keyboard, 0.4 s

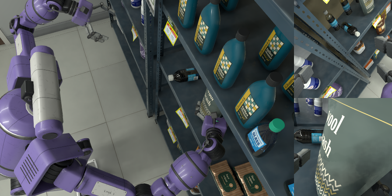R 295 1004 514, 21 31 93, 98 0 -22, 128. L -184 826 836, 82 56 -5, -27 31 -91, 128. Camera 2027, -1 88 48, 100 2 0

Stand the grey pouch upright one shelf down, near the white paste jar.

R> w1 x40
